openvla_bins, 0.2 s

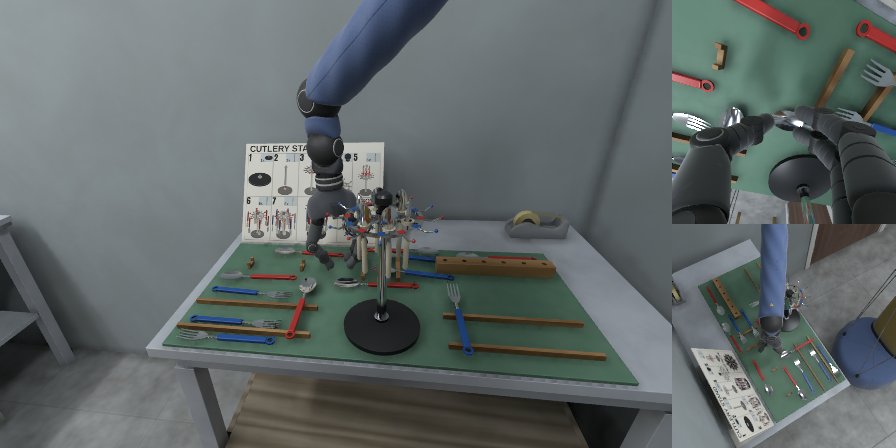R 7 83 813, 11 92 38, 98 -16 10, 24, tips 0 -24 177, 15 23 178, -15 22 178. Base. Camera 504, -5 -89 -44

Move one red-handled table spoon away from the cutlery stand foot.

129 127 127 134 182 153 40 128 128 128 128 128 128 128 128 128 128 128 128
